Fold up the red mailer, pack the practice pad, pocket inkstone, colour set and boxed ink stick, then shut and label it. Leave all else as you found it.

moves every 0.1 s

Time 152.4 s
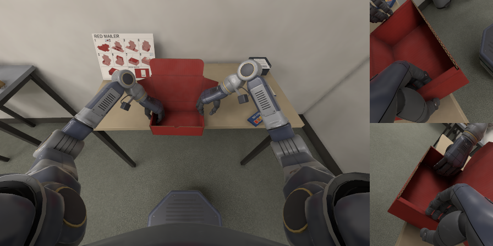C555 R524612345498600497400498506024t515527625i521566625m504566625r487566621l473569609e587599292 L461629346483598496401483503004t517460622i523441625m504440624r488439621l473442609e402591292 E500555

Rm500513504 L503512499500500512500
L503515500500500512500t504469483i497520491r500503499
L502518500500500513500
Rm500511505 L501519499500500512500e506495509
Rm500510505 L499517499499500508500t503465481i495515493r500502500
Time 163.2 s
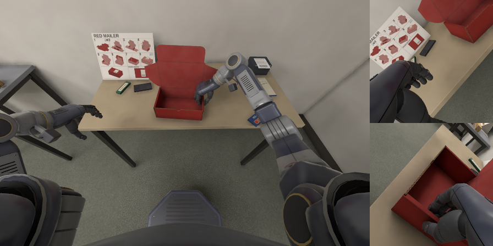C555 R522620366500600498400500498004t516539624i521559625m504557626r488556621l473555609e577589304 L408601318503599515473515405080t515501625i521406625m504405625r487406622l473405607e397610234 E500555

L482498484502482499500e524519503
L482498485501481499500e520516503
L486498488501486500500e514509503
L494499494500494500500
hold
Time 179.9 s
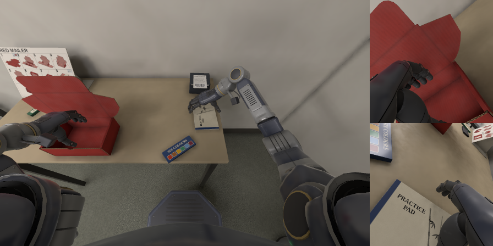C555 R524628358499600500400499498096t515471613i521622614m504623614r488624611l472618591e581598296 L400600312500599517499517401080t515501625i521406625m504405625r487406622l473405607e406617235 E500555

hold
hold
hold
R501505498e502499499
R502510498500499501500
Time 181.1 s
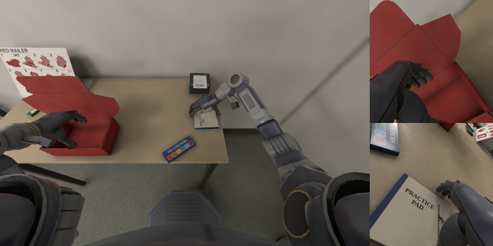C555 R526634357499600500400499497096t515471613i521622614m504623614r488624611l472618591e581600294 L400600312500599517499517401080t515501625i521406625m504405625r487406622l473405607e406617235 E500555

Rt500512507i500488508m500489508r500488508l500489509
Rt500512507i500488508m500488508r500488508l500495505
Ri500494503m500495503r500495503l500496502
Rt500500501i500499500m500498500r500495503l500498501
Rt500496497i500497501r500499500
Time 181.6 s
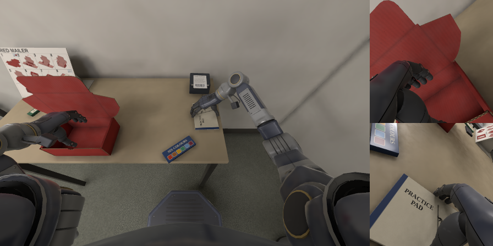C555 R526634358498600500400498496096t515479619i521612621m504614621r488612619l473604602e582600294 L400600312500599517499517401080t515501625i521406625m504405625r487406622l473405607e406617235 E500555

Rt500501499i500495502m500498500
Rt500505501i500494503m500497501r500499500l499502499
Rt500505501m500496501
Rt500507502i500492503m500493503l499500500
Ri500490504m500493503r500498501
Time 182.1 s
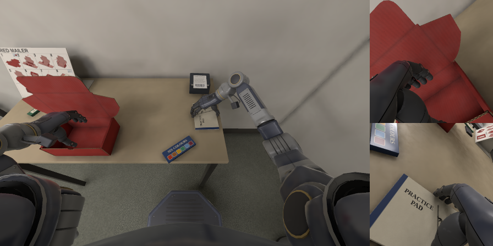C555 R526634358498600500400498496096t516480618i521611622m504613621r488611619l472604602e581600294 L400600312500599517499517401080t515501625i521406625m504405625r487406622l473405607e406617235 E500555

Rt499506502i500489504m500493503l500498501
R493501499
R479501500500501499500m500494502r500497501
R468502500500502499500
R464502500500502499500t499507502m500497501
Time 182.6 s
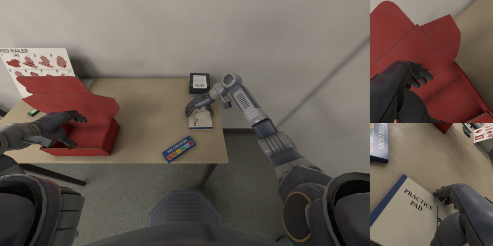C555 R518634358497600500400497498096t516480618i521610622m504610623r488610620l472602603e578600296 L400600312500599517499517401080t515501625i521406625m504405625r487406622l473405607e406617235 E500555

R463502499500503499500
R463502498500505499500
R464501498500508499500e487500506
R464501497500510499500e488500505
R465501496500512499500
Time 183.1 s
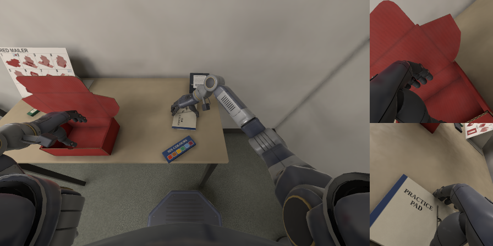C555 R497633358497600500401497512096t516480618i521610622m504611623r488610620l472602603e571601298 L400600312500599517499517401080t515501625i521406625m504405625r487406622l473405607e406617235 E500555

R464501495500514499500
R466501494500516499500
R467501493500516499500
R469502492499517499500
R471502491499518499500
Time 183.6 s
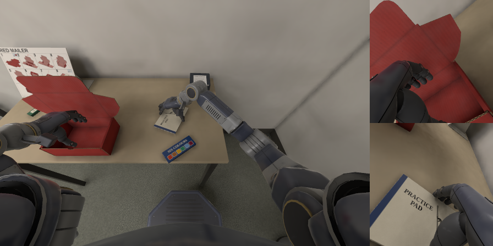C555 R480633355498600501409498541096t516480618i521610622m504611623r488610620l472602603e563603299 L400600312500599517499517401080t515501625i521406625m504405625r487406622l473405607e406617235 E500555

R474501490500518499500
R474501490500518500500t497507502m501498501
R475501489499518500500e484500502
R477501487499518499500
R478501486499519499500
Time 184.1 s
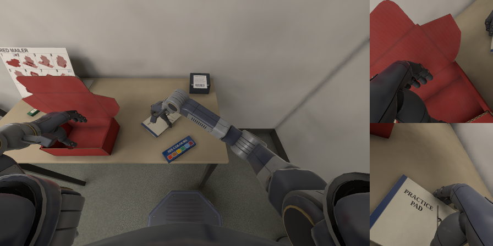C555 R468633351498600501426498567096t514480619i521610622m504611623r488611620l472602603e555604298 L400600312500599517499517401080t515501625i521406625m504405625r487406622l473405607e406617235 E500555

R479501484499519499500
R480501482499518499500t500506502r501497501
R480501480499518500500
R481501479499519500500
R482501478499519499500
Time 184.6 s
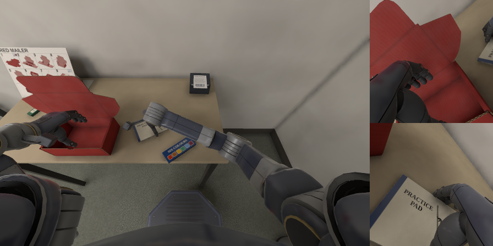C555 R457633342498600502454498589096t515480619i521610622m504612623r488611620l472602603e543605297 L400600312500599517499517401080t515501625i521406625m504405625r487406622l473405607e406617235 E500555

R483501477499518499500
R484501475499517500500
R486501473499517500500
R487501470499516500500
R489501467499514500500e476496494
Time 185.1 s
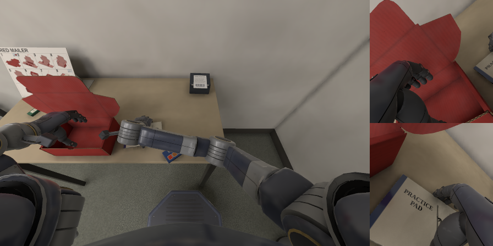C555 R448633327499600503487497599096t515480619i521610622m504612623r488611619l472602603e529604294 L400600312500599517499517401080t515501625i521406625m504405625r487406622l473405607e406617235 E500555

R491501466499512499500
R493501467498509499500t501506502i499489504m500497501r499496501
R495501468498506500500
R498501469499504500500
R500501470
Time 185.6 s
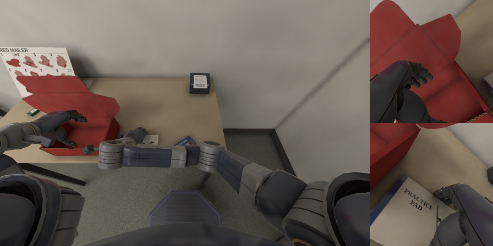C555 R445633311500600503500497600096t517480619i521611622m504612623r487610620l472602603e521604290 L400600312500599517499517401080t515501625i521406625m504405625r487406622l473405607e406617235 E500555

R501501472t498506501i500489503m500497500r501497501
R501501472498501500500
R500501477
R500501488
R501501496
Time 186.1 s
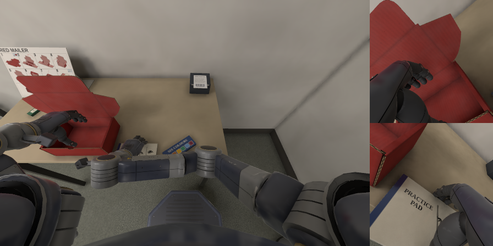C555 R445633301500600502501498600096t516480619i521610622m504612622r488610619l472602603e519606286 L400600312500599517499517401080t515501625i521406625m504405625r487406622l473405607e406617235 E500555

hold
Rt497506501i499489504
R501500499t497503501i500494502m500498500r500498501
R501497499t501500500i500499500m499500500r500499500
R501495499t499498499i500501499m500502499r500501499l500502499
R501493499t505497498i500503498m500504498r500503498l500503498
R501488499500500500500t504496498i500504498m500505497r500505497l500504497
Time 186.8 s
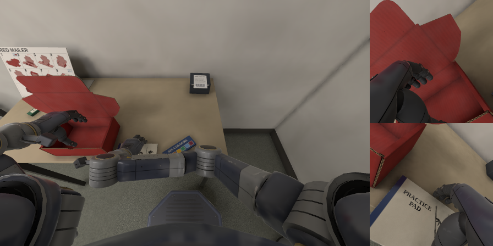C555 R445631301500600501501499600096t518478617i521612620m504615621r488612618l472604602e518605286 L400600312500599517499517401080t515501625i521406625m504405625r487406622l473405607e406617235 E500555

R501478500t498492496i500512492m500510493r500509494l499514489e494490507
R501478500t495493496i500511492m500509493r500509494e494489507
R501488500t496495496r500509494l499510492
Rl500505495
Rl500503497
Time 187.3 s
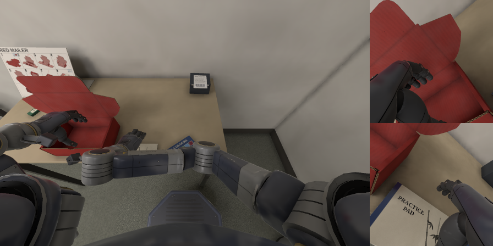C555 R445625301500600501501499600096t515470612i521624612m504624613r488624610l471620590e516602289 L400600312500599517499517401080t515501625i521406625m504405625r487406622l473405607e407617235 E500555

hold
R501500499
hold
R502500499 B500501500
R503499500 B499502500
R503499500 B499502500
R503499500 B499503500
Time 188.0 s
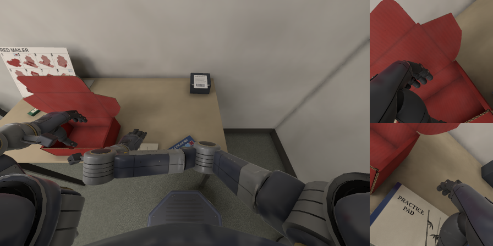C555 R446625302500600501501499600096t515470612i521624612m504624613r488624610l471620589e517603289 L400600312500599517499517401080t515501625i521406625m504405625r487406622l473405607e407617235 E500555

R504500500 B499503500
R504500500 B499503500
R504499500 B499504500
R505499501 B499505500
R506500501 B499505500
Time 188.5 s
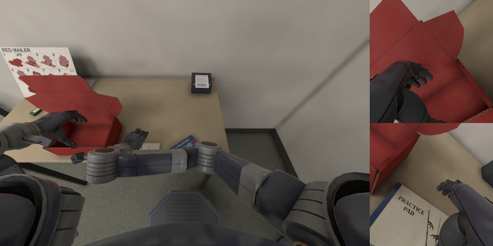C555 R448625302500600501501499600096t515470612i521624612m504624613r488624610l471620589e519603289 L400600312500599517499517401080t515501625i521406625m504405625r487406622l473405607e407617235 E500555

R506500501 B498505500
R507499501 B498506500
R507499500 B498506500
R507500501 B498506500
R508500502 B498507500
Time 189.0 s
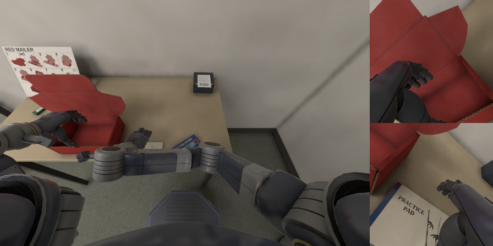C555 R451625303500600501501499600096t515470612i521624612m504624613r488624610l471620589e522605289 L400600312500599517499517401080t515501625i521406625m504405625r487406622l473405607e407617235 E500555

R509499501 B498508500
R508499501 B498508500
R509500502 B497508500
R510500502 B497509500
R510499502 B497510500
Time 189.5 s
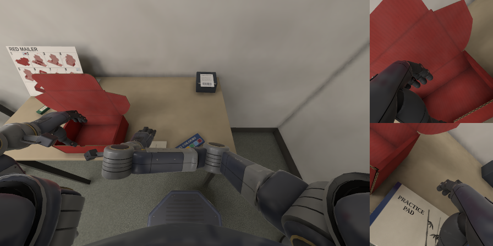C555 R456625305500600501501499600096t515470612i521624612m504624613r488624610l471620589e526607290 L400600312500599517499517401080t515501625i521406625m504405625r487406622l473405607e407617235 E500555

R510499502 B497510501
R511500502 B497510501
R512500502 B497510500
R512499502 B497511500
R512499503 B497511500
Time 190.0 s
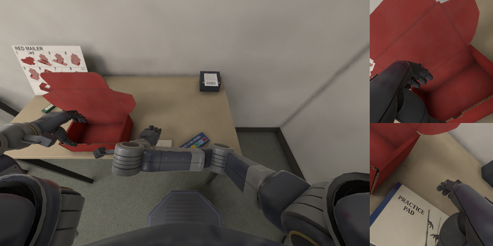C555 R461625306500600501501499600096t515470612i521624612m504624613r488624610l471620589e530609290 L400600312500599517499517401080t515501625i521406625m504405625r487406622l473405607e407617235 E500555

R512500503 B497512500
R512500503e511502503 B496512500
R513499503 B496512500
R513499503 B496512500
R514499503 B497513500
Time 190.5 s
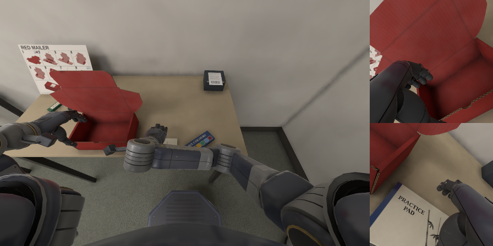C555 R468625308500600501501499600096t515470612i521624612m504624613r488624610l471620589e536610290 L400600312500599517499517401080t515501625i521406625m504405625r487406622l473405607e407617235 E500555

R514500503 B496514500
R514500503 B496514500
R514499503 B496514500
R515499503 B496514501
R515500504 B496514501
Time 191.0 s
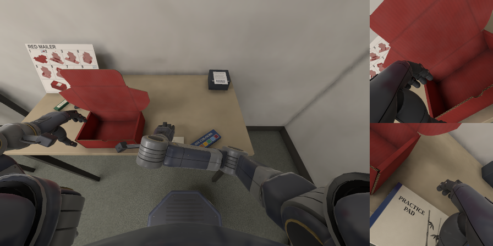C555 R475625310500600501501499600096t515470612i521624612m504624613r488624610l471620589e543613289 L400600312500599517499517401080t515501625i521406625m504405625r487406622l473405607e407617235 E500555

R515500504 B496514500
R516499504 B495515500
R516499504 B495516500
R516500503 B495516500
R516500503e514503497 B496515500
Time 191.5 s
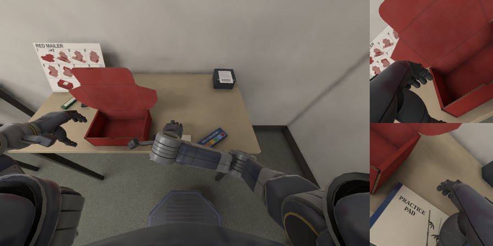C555 R483625313500600501501499600096t515470612i521624612m504624613r488624610l471620589e549615286 L400600312500599517499517401080t515501625i521406625m504405625r487406622l473405607e406617235 E500555

R517499504e514502497 B496515500
R517499504e513503495 B495516500
R516500504e513504494 B495517500
R516500504 B495516500
R517500504 B495516501
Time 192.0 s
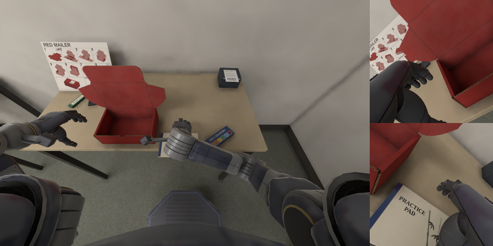C555 R493625316500600501501499600096t515470612i521624612m504624613r488624610l471620589e558617284 L400600312500599517499517401080t515501625i521406625m504405625r487406622l473405607e407617235 E500555

R518499504 B495517501
R517499504 B495517500
R516500504 B495516500
R517500504 B495517500
R518499504 B495517500
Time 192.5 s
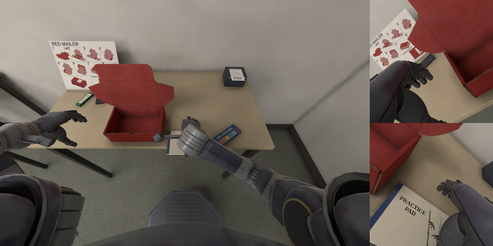C555 R500625318500600501501499600096t515470612i521624612m504624613r488624610l471620589e563619278 L400600312500599517499517401080t515501625i521406625m504405625r487406622l473405607e406617235 E500555

R518500505 B495517500
R518500505e512502491 B495517500
R518499504 B495517500
R517499504 B495517500
R517500504 B495517501
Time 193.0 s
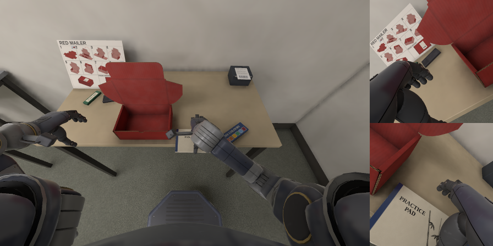C555 R510625321500600501501499600096t515470612i521624612m504624613r488624610l471620589e569621272 L400600312500599517499517401080t515501625i521406625m504405625r487406622l473405607e407617235 E500555

R518500504 B495517501
R518499504 B495517500
R517499504 B495517500
R517500504 B495517500
R517500504e507501490 B495516500
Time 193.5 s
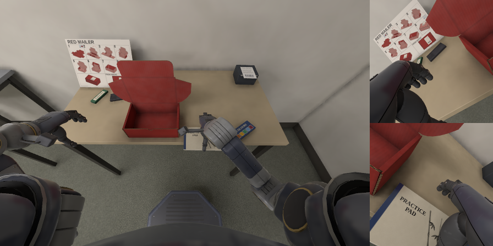C555 R519625323500600501501499600096t515470612i521624612m504624613r488624610l471620589e572623265 L400600312500599517499517401080t515501625i521406625m504405625r487406622l473405607e406617235 E500555

R517499504e507500491 B495516500
R518499504e506501491 B495517500
R517500504 B495517500
R516500504 B495516500
R516500504 B495516501
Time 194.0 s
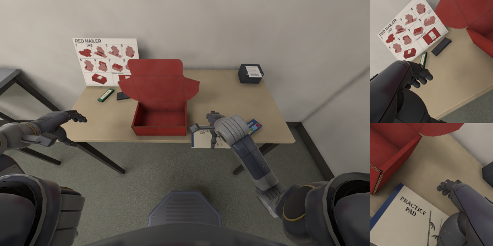C555 R528625326500600501501499600096t515470612i521624612m504624613r488624610l471620589e575623260 L400600312500599517499517401080t515501625i521406625m504405625r487406622l473405607e406617235 E500555

R517499504 B495516500
R517499504 B496516500
R516500504 B496516500
R515500504 B495516501
R515500504 B495515500
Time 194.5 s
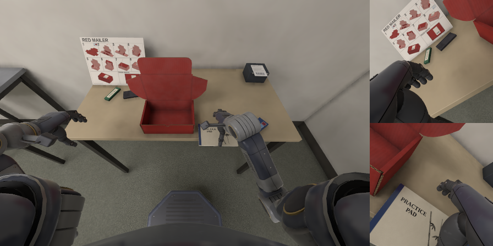C555 R537625329500600501501499600096t515470612i521624612m504624613r488624610l471620589e576624256 L400600312500599517499517401080t515501625i521406625m504405625r487406622l473405607e407617235 E500555

R516499503e505499495 B496515500
R516499504e506498496 B496515500
R515500504e505499497 B495514500
R514500503 B495514500
R515499503 B496514500
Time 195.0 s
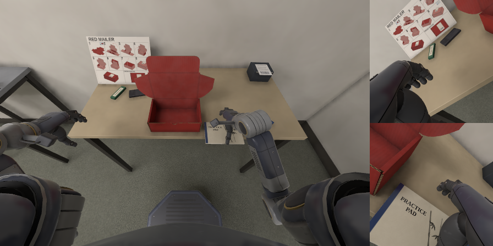C555 R545625331500600501501499600096t515470612i521624612m504624613r488624610l471620589e578623254 L400600312500599517499517401080t515501625i521406625m504405625r487406622l473405607e407617235 E500555

R514499503 B496514500
R513500504 B496513500
R513500503 B496513501
R514500502 B497513501
R513500503 B497513500
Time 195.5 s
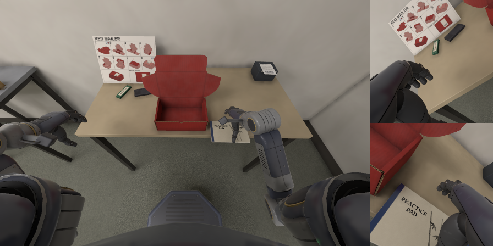C555 R552625333500600501501499600096t515470612i521624612m504624613r488624610l471620589e580623253 L400600312500599517499517401080t515501625i521406625m504405625r487406622l473405607e407617235 E500555

R512499503 B496512500
R512499503 B496511500
R512499502 B497511500
R512500502 B497511500
R511500503 B497511500
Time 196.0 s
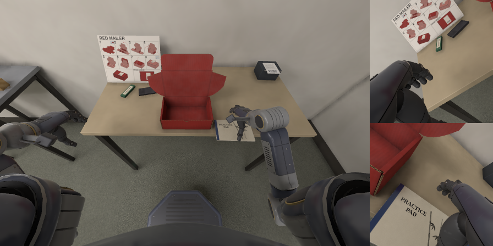C555 R558625335500600501501499600096t515470612i521624612m504624613r488624610l471620589e581622252 L400600312500599517499517401080t515501625i521406625m504405625r487406622l473405607e406617235 E500555

R510500502e506497499 B497510500
R509499502 B497510500
R510499502 B497510500
R510500502 B497509500
R509500502 B497508500
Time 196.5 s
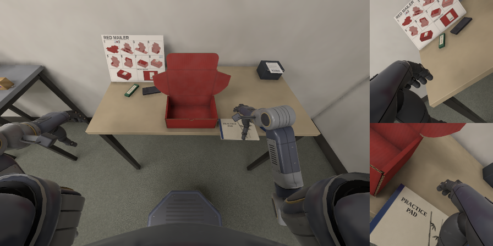C555 R564625337500600501501499600096t515470612i521624612m504624613r488624610l471620589e584621252 L400600312500599517499517401080t515501625i521406625m504405625r487406622l473405607e407617235 E500555

R508500501 B498508500
R508499501 B498508500
R507499502 B498508500
R507500501 B498507500
R507500501 B498506500
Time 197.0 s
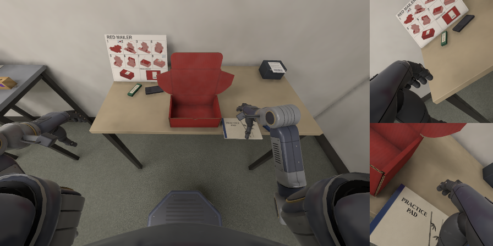C555 R568625338500600501501499600096t515470612i521624612m504624613r488624610l471620589e585621252 L400600312500599517499517401080t515501625i521406625m504405625r487406622l473405607e406617235 E500555

R507500501 B498506501
R506499501 B498506500
R504499500 B499505500
R504500500 B499504500
R505500501 B499504500
